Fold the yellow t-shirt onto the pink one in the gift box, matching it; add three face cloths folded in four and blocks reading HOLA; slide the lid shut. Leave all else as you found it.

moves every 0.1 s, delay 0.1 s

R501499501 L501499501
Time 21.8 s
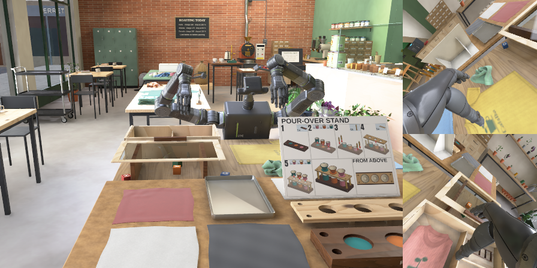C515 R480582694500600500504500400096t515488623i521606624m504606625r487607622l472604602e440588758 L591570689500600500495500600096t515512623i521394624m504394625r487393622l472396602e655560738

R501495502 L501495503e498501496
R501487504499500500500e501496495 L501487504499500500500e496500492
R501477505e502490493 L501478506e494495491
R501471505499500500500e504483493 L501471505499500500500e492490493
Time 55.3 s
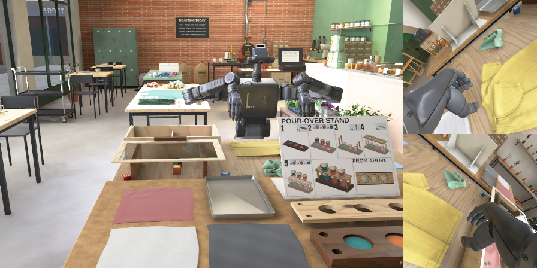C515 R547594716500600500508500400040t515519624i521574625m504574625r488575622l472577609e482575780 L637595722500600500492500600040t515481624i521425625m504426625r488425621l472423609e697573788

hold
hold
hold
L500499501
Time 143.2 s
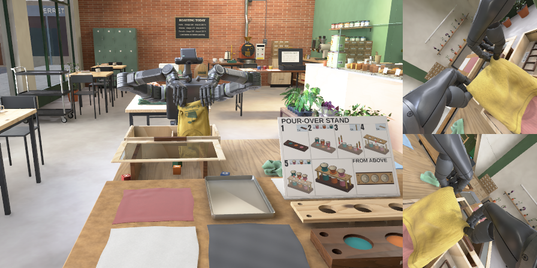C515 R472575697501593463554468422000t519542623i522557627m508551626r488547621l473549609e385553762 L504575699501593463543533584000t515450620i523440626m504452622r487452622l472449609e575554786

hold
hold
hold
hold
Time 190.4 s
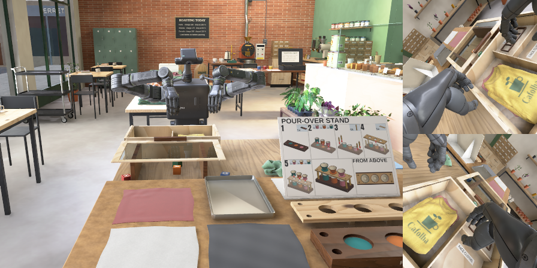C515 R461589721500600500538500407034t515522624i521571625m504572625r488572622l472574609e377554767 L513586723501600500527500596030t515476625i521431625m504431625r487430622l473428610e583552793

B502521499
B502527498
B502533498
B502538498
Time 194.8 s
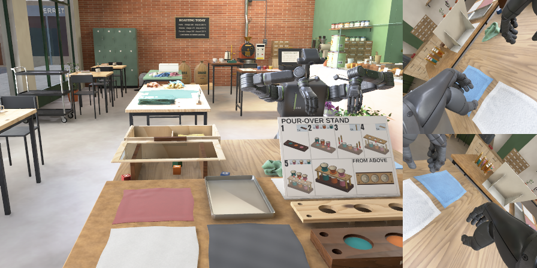C515 R649590730500600500531500405035t515522624i521572625m504572625r488573622l472574609e567554779 L702587727501600499533500594034t515477625i521429625m504429625r487428622l473426610e776553792

R525513512499502500500 L527516517499495501500
R529517513499502500500 L529520519500495501500
R529519513499502500500 L530523519500495501500
R527522513499502499500 L528525518499495500500
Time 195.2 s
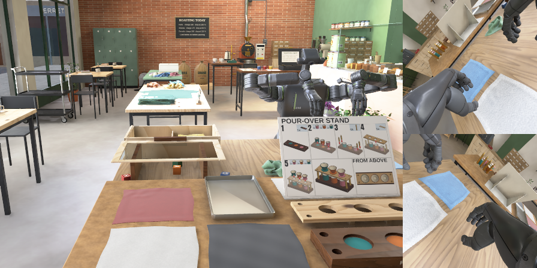C515 R660596734500600498528498404036t515521624i521572625m504573625r488573622l472575609e575554775 L713595734499600499526502596035t515478625i521428625m504428625r487427622l473426610e786559800

R524524513499503499500 L526526517499495500500e520514523
R522526512499503500500 L522527516500494500500
R521527511499503500500 L520528514500494500500
R518527510499503500500 L517529513500495500500
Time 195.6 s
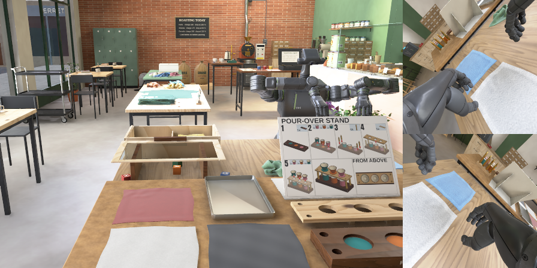C515 R668605738500600497525497403036t515521624i521572625m504573625r488573622l472575609e583557770 L721605739499600498520503598035t515478625i521428625m504428625r487427622l473426610e793565809

R516528510500503500500 L514530512500495500500
R513530509500504500500 L511531511500495500500
R512532509500504500500 L509532510500495499500
R510535508500505500500 L508535509500495499500
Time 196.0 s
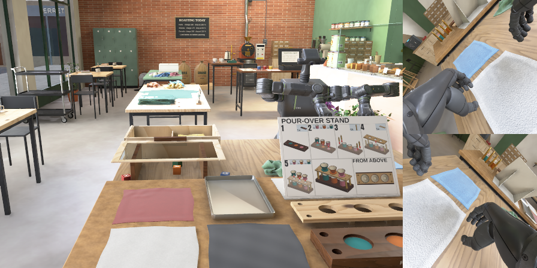C515 R675617741500600497520497402036t515521624i521572625m504573625r488573622l472575609e591562766 L727617743499600497513503599036t515478625i521428625m504428625r487427622l473426610e797571814

R509536508500505500500e518516492 L506536508500495500500e504511505
R506534506500504499500e514516494 L504534506
R503530504 L502530504500498500500
R500524502500501500500 L500523502
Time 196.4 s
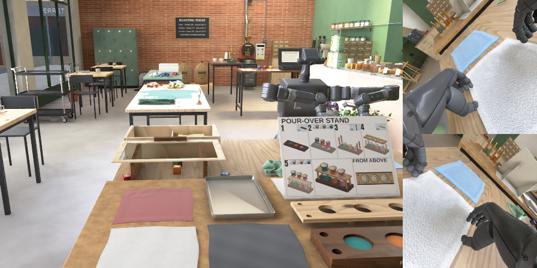C515 R678633744501600497515497401036t515521624i521572625m504573625r488573622l472575609e597568763 L730633746499600497507503600036t515478625i521428625m504428625r487427622l473426610e798575815

R499517501 L499516501
L499507500
R499502501
hold
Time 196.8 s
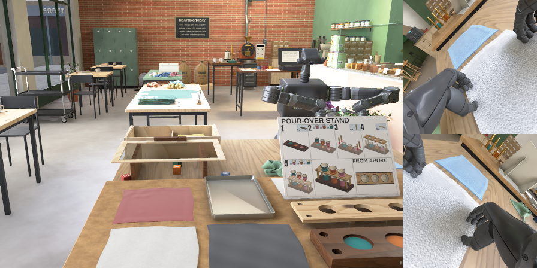C515 R678637744500600497514497401036t515521624i521572625m504573625r488573622l472575609e598571763 L730637746500600498507502600035t515478624i521428625m504428625r487427622l473426610e798577815

hold
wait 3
R498499500 L499499500
hold
Lt501501500
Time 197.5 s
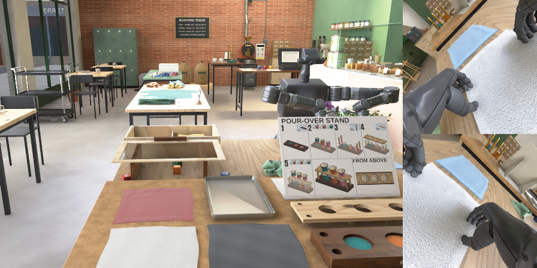C515 R678637744500600497514497401036t515521624i521572625m504573625r488573622l472575609e597571763 L730637746500600498507502600036t515479624i521428625m504428625r487427622l473426610e798577815

Rt499500500
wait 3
R499501500 L499500501
R499502500 L499501501
R499503501 L499502501
R499503501
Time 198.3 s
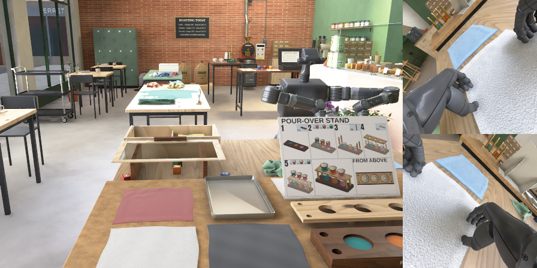C515 R678638744500600497514497401036t515521624i521572625m504572625r488573622l472575609e597571763 L730637746500600497507503600036t515479624i521428625m504428625r487427622l473426610e798577815

hold
Lm500499500
hold
Li500499500
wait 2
Rt500505500i500495500m500495500r500495500l500495500 Lt500495500i500504500m500504500r500506500l500503500
L499502501
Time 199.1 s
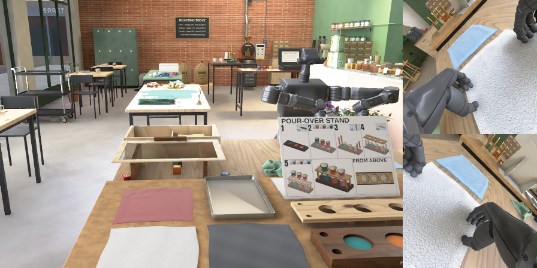C515 R678638744500600497514497401033t515522624i521570625m504570625r488571622l472572609e597572763 L730637746500600498507502600034t515478624i521429625m504429625r487430622l473427610e798577814

Ri500495500m500495500r500495500l500495500 Li500504500m500504500r500506500l500503500
R499502500t500505500i500495500m500495500r500495500l500495500 Lt500495500i500504500m500504500r500506500l500504500
Rt500505500i500495500m500495500r500495500l500495500 Li500504500m500504500r500506500l500505500
Rt500505500i500494500m500495500r500495500l500495500 Lt501495500i500504500m500504500r500506500
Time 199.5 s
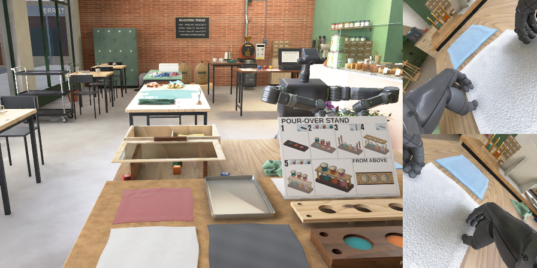C515 R678638744500600497514497401025t515525625i521565626m504565625r488565622l472567609e597571763 L730638746500600498507502600027t514475625i521433625m504433625r487437622l473431610e798577814

Rt500506500i500494500m500495500r500495500l500495500 Lt501494500i500505500m500505500r500506499l500506500
Rt500506500i500494500m500495500r500495500l500495500 L500501500t501494500i500505500r500506499l500506500
Rt500506500i500494500m500495500r500495500l500495500 Lt500494500i500505500m500505500r500506500l500506500
Rt500507500i500494500m500495500r500495500l500495500 L500502500t500494499i500505500m500505500r500505500l500506500
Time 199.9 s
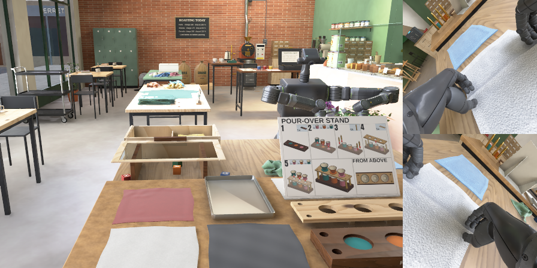C515 R678638744500600497514497401014t514530625i521559626m504559625r488559622l472561609e597571763 L730637746500600498507502600017t515471625i521439625m504438625r487444621l472438610e798577814

Rt501507499i500493499m500495500r500495500l500495500 Lt500493499i500505500m500505500r500505500l500506500
R498502501t501507499i500493499m500495500r500494500l500495500 Lt500494500i500505500m500505500r500506500l500506499
Rt501507499i500493499m500495500r500494500l501495500 Li500506500m500505500r500505500l500506499
Rt500502500m500495500r500494500l501494500 Lt500495500i500506500m500505500r501505500l500506500
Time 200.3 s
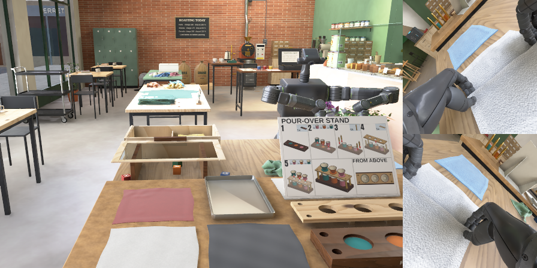C515 R678638744500600497514497401005t515534625i522552626m504554626r488552622l472554609e597571763 L730637746499600497507503600006t514465625i521445626m504445625r487451622l472446609e798577814

Ri500494498m500494499r500494500l501494500 Lt501493500i500506500m500505500l500505500
Rt500502499i499497499m500493499l500496500 Lt501493500i500507499m500505500l500504500
Rt500506499i499497499m500498499 Lt501497499i500507498m500505500
Rt502521493i498489496m501496497 Lt501495499i499504499
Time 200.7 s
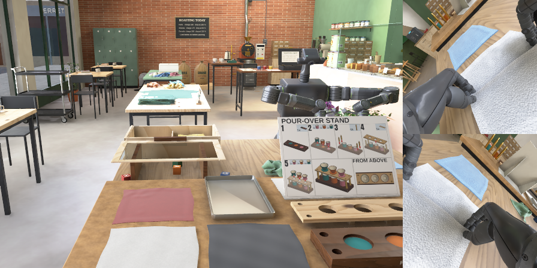C515 R678638744500600497514497401003t515533625i521552626m503550626r488547622l472549609e597571763 L730637746499600497507503600001t515465626i522448626m504449626r488454622l472451609e798577814

R499503502500500500500t504536484i498481491m501492495 Lt502477492i498512495m500505497
Rt506546475i497474487m501488493 Lt504461483i497519492m501508495
Lt507451473i497526487m501511493
L500502501
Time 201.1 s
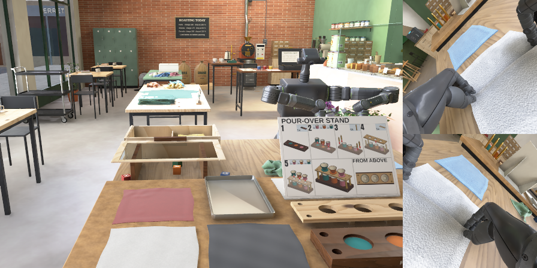C515 R678638744500600496514496401000t514535625i521550626m501551625r488547622l472549609e597572763 L730637746500600497507503600000t515462626i522449626m503450625r488454622l472451609e798577814

R498502500t507545475i497475487 Lm502513493
Rm504488494 L499502501t506453473m503511494
Li496526486
hold
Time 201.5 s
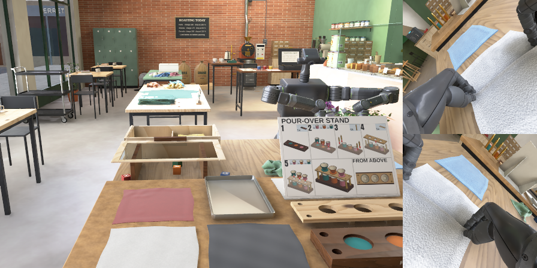C515 R678638744500600497514497401000t515535625i521550626m501551625r488546622l472549609e597571763 L730637746499600497507503600000t516461625i522448626m505450625r488454622l472451609e798577814

Lt506454473i496527486m501512493
hold
hold
R499503500
L500503501
hold
hold
R498502501
L499502501
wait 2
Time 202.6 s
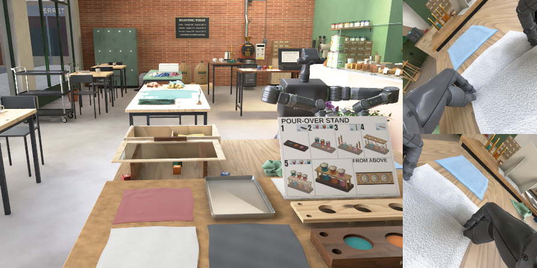C515 R678638744500600496514496401000t515535625i521550626m501551625r488546622l472549609e597572763 L730637746500600497507503600000t516460625i522448626m505449625r488454622l472451609e798577814

hold
R498498500 L500498501
R498494500 L500494500
R498487500 L499487500
R499481500 L499481499
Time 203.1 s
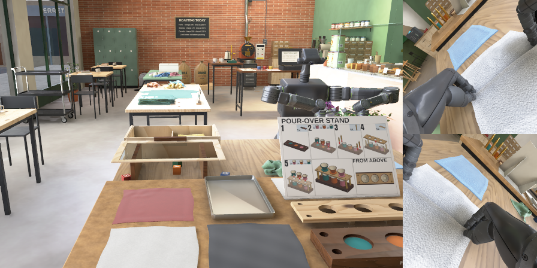C515 R678637744500600497514497401000t515535625i521550626m501551625r488546622l472549609e597570763 L730636746499600498507502600000t516460625i522448626m505449625r488454622l472451609e798577815

R499477499 L499478499
R499477497 L500477498500499499500
R499477495 L499477496
R499478494 L499478494
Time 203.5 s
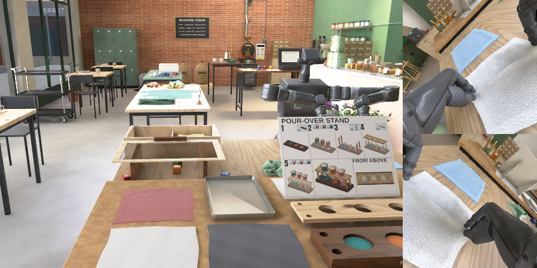C515 R678628743500600497514497401000t515535625i521550626m501551625r488546622l472549609e596565764 L730628745500600498506502600000t516460625i522448626m505449626r488454622l472451609e797574814

R499478493 L499478492499500500500
R499478491 L500478491
R499479488499500500500 L500478489
R500480486 L499480487499500500500e496490494
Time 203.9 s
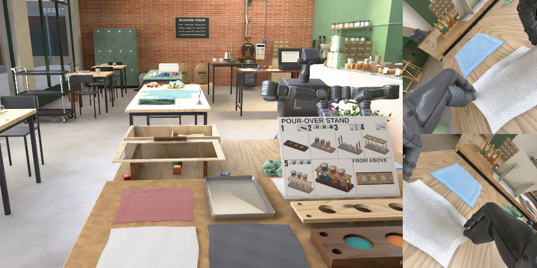C515 R678620739500600497514497401000t515535625i521550626m501551625r488546622l472549609e595561765 L730620741500600497506503600000t516460625i522448626m505449626r488454622l472451609e796571813

R499481485 L499481485
R499481485499500499500 L500481484499500500500
R499482485 L500482484498500500500
R500483485498500500500 L500483484
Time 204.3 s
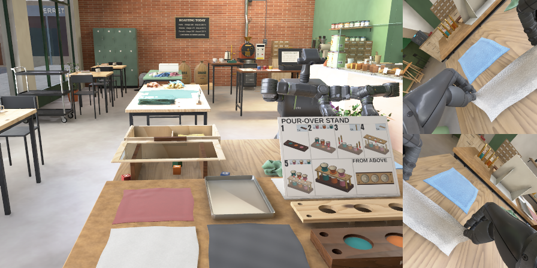C515 R678612732501600495514495401000t515535625i521550626m501551625r488546622l472549609e595559766 L730612734500600495506505600000t516460625i522448626m505449626r488454622l472451609e794568810

R500485484498500500500 L499484484498500500500
R500486483497500500500 L500485484497500500500
R499487483497500499500 L500487484497500500500
R499489486497500499500 L500489486497500500500
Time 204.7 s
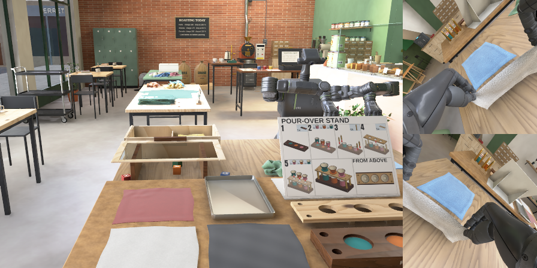C515 R679606725501600492514492401000t515535625i521551626m501551625r488546622l472549609e596557766 L730606727500600492506508599000t516460625i522448626m505449626r488454622l472451609e792567807

R499491489 L499491488
R499494492498500500500 L499494492498500500500
R499496496 L499497496
hold
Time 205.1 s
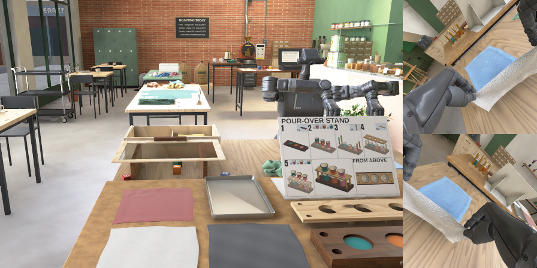C515 R679604721501600490514490402000t515535625i521551626m501551625r488546622l472549609e596557766 L730604724500600490506510599000t516460625i522448626m505449626r488454622l472451609e791566805

hold
hold
hold
hold
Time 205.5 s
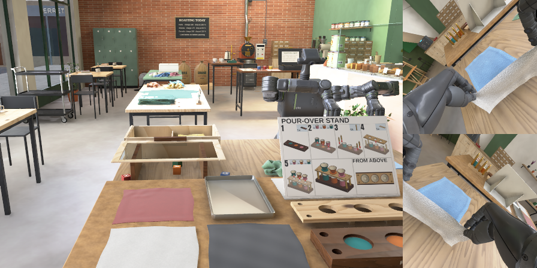C515 R679604721501599490514490402000t515536625i521551626m501551625r488546622l472549609e596557766 L730604723500599490506510599000t516460625i522448626m505449626r488454622l472451609e791566805

hold
hold
hold
hold
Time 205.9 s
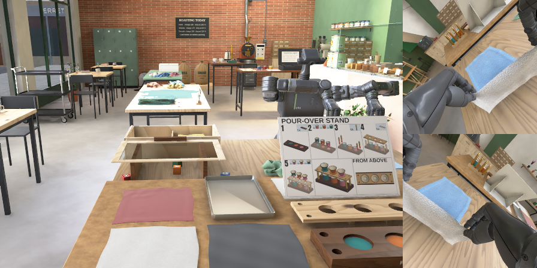C515 R679604721501599490514490402000t515536625i521551626m501551625r488546622l472549609e596557766 L730604723500599490506510599000t516460625i522448626m505449626r488454622l472451609e791566805

hold
hold
hold
hold
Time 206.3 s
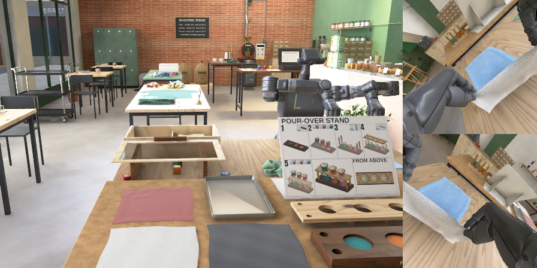C515 R679604721501599490514490402000t515536625i521551626m501551625r488546622l472549609e596557766 L730604723500599490506510599000t516460625i522448626m505449626r488454622l472451609e791566805

hold
hold
hold
hold
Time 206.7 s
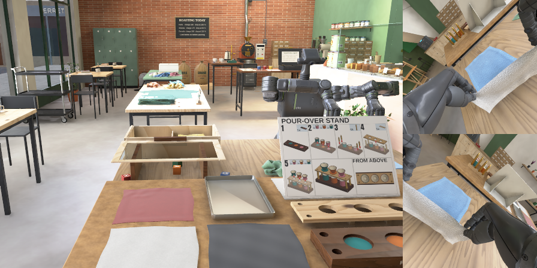C515 R679604721501599490514490402000t515536625i521551626m501551625r488546622l472549609e596557766 L730604723500599490506510599000t516460625i522448626m505449626r488454622l472451609e791566805

hold
hold
hold
hold
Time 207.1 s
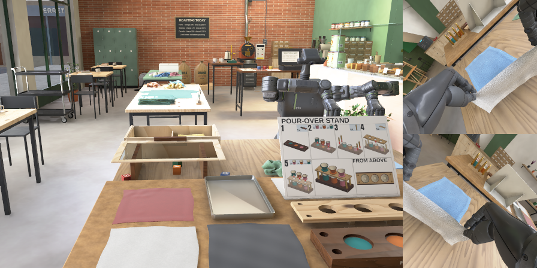C515 R679604721501599490514490402000t515536625i521551626m501551625r488546622l472549609e596557766 L730604723500599490506510599000t516460625i522448626m505449626r488454622l472451609e791566805

hold
hold
hold
R499499495 L500498495
R499499490 L500499489
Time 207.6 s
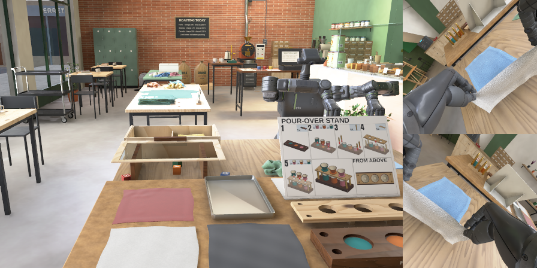C515 R679604720501599490514490402000t515536625i521551626m501551625r488546622l472549609e596557766 L731604722500599490506510599000t516460625i522448626m505449626r488454622l472451609e791566805

R499501486 L499500485e494496492
R499502486 L499502485499500499500
R499505492499500500500 L499503492
R500507500498500500500 L499507500498501499500
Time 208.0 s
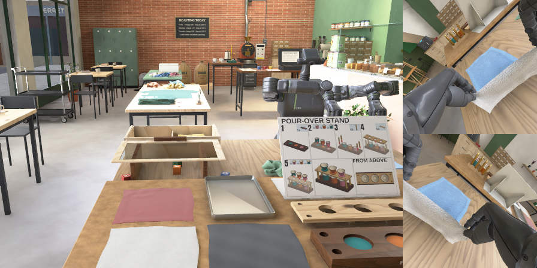C515 R679605715501599490514490402000t515536625i521551626m501551625r488546622l472549609e597558765 L731605717500599489506511599000t516460625i522448626m505449626r488454622l472451609e789565802

R500512508496500500500 L499511508497500500500
R499514513496500500500 L499514513496500500500
R498515515496500500500 L499515515496500500500
R498514515497500500500 L498514516497500500500
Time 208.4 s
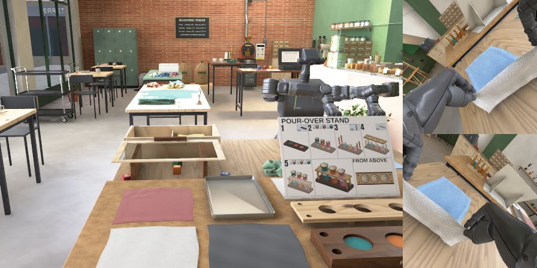C515 R679611720501599484514484402000t515536625i521551626m501551626r488546622l472549609e596560765 L731611721500599484507516599000t516460625i522448626m505449626r488454622l472451609e792568805

R498514515498500500500 L498513516498500500500
R498513516498500500500i497474486 L499512516498500500500
R498512517 L499512516498500500500
R499511517498500500500 L499512517
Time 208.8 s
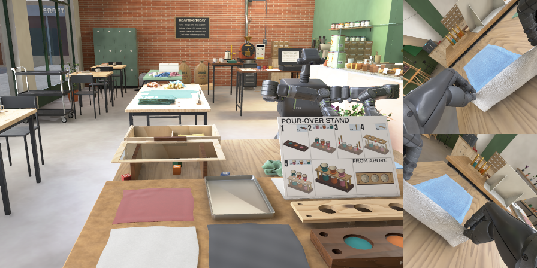C515 R679617725501598482514482403000t515536625i521551626m501551626r488546622l472549609e596562765 L730617727500598482507518598000t516460625i522448626m505449626r488454622l472451609e794572809

R499511517 L499512517499500500500
R499512517498500500500 L499511517498500500500
R499512517 L499511517
R498512517498500500500 L498512517498500499500
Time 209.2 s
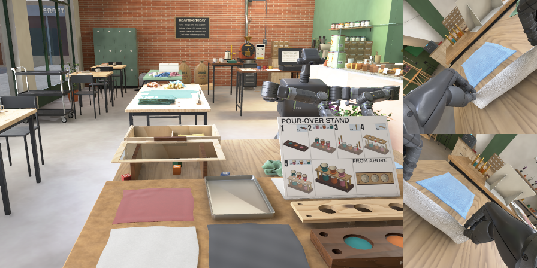C515 R679622732501598480514480403000t515536625i521551626m501551626r488546622l472549609e596564764 L730622734500598480507520598000t516460625i522448626m505449626r488454622l472451609e797575813

R498511517 L499511517498500499500
R498512517498500500500 L498512517498500500500
R499511517498500500500 L499511517498500500500e505504510
R499511517498500500500 L499511517498500500500e505503510
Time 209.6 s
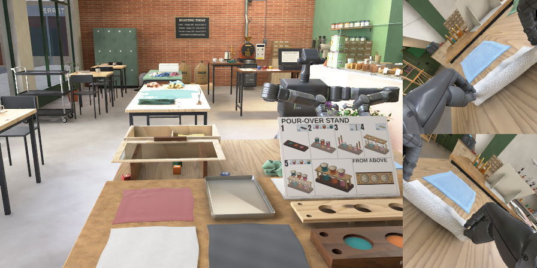C515 R678627738501597477514477404000t515536625i521551626m501551626r488546622l472549609e597567763 L730627740501597477507523597000t516460625i522448626m505449626r488454622l472451609e798577816

R499511517498500500500 L499510517498500500500
R499511517498500500500 L499511518498500500500
R499511518 L498511517
R498511517499501500500 L498511517
